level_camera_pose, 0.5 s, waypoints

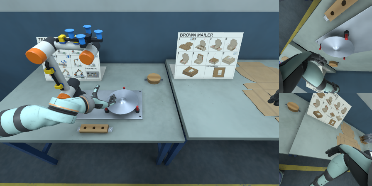R 347 228 166, -19 94 -28, 53 34 77, 81, tips 13 -10 103, 18 89 104, 3 90 105. L -152 364 354, 4 9 99, -68 -73 10, 66, tips 12 0 104, 18 -78 105, 4 -79 105. Base. Head 0 36. Camera 555, 0 72 69, 100 0 0
R587557291481594472553534577081t500500500i500500500m500500500 L462591338504509599432427510066t500500500i500500500m500500500 B500500500 E500500

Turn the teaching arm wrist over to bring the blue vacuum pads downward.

L450566339502502600403477502066m500501500
